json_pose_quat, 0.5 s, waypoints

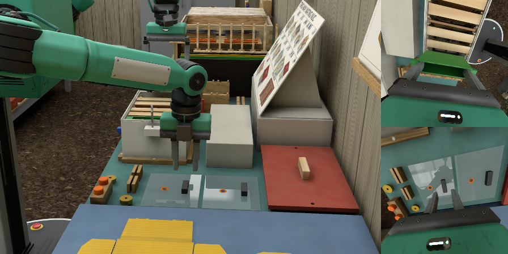R 558 -379 851, -1 1 -100, 100 -1 -1, 34. L 468 11 987, 0 0 -100, -100 0 0, 102. Base. Camera 651 -1400 1344, -8 93 -36, 100 8 0
{"right": {"position": [0.558, -0.379, 0.851], "rotation": [0.006, -0.710, -0.704, 0.002], "gripper": 0.034}, "left": {"position": [0.468, 0.011, 0.987], "rotation": [0.001, 0.707, -0.707, -0.003], "gripper": 0.102}, "base": [0.000, 0.000, 0.000]}

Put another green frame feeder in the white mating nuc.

{"right": {"position": [0.557, -0.379, 0.851]}, "left": {"position": [0.467, 0.010, 0.982], "rotation": [0.001, 0.706, -0.708, -0.001], "gripper": 0.105}}
